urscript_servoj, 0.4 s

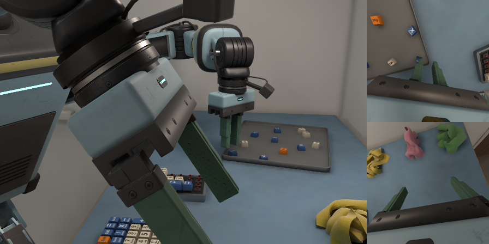R joints -23 146 61 80 -71 55 18, 690 -207 210, 52 22 -82, 39 -92 1, 110. L joints 143 75 -108 118 -84 89 27, 431 380 50, 0 -1 -100, -27 -96 1, 23. Torso joints 341. Base. Camera 805 -443 363, -50 82 -28, 85 52 1
servoj([-0.4087, 2.5436, 1.0574, 1.3877, -1.2376, 0.9601, 0.3082]) # right
rq_move(0) # right
servoj([2.4958, 1.3107, -1.8860, 2.0644, -1.4577, 1.5608, 0.4636]) # left
rq_move(202) # left
set_torso([0.341])
set_base([0.000, 0.000, 0.0000])

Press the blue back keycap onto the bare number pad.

servoj([-0.4092, 2.5439, 1.0565, 1.3887, -1.2385, 0.9597, 0.3093]) # right
servoj([2.4710, 1.3660, -1.8894, 2.0384, -1.4957, 1.5563, 0.2974]) # left
set_base([0.000, 0.000, 0.0001])
